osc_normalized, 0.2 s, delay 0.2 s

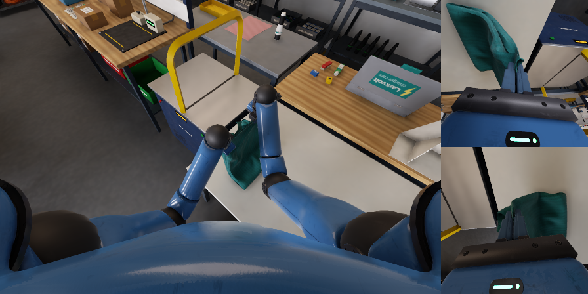R 618 -165 210, 29 -3 -96, -69 -70 -19, 6. L 470 -20 210, 38 -13 -91, 69 70 19, 7. Base. Head 0 60. Camera 96 0 846, 50 0 -87, 0 -100 0

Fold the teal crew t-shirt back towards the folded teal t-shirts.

[0.002, -0.015, 0.087, 0.028, -0.111, -0.011, 0.91, 0.003, -0.015, 0.083, 0.022, -0.098, -0.010, 0.88, 0.000, 0.000, 0.000, 0.000, 0.000]
